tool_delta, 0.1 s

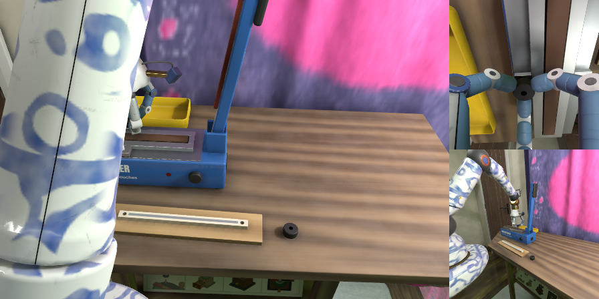R -164 442 587, 0 100 1, -59 1 -81, 20, tips 0 -19 131, 16 8 131, -15 9 131. Base. Camera 527, 2 65 76, 100 -3 0

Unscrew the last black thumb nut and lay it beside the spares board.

R500500499500500440485t500504498i493495496m507496496 B500500500
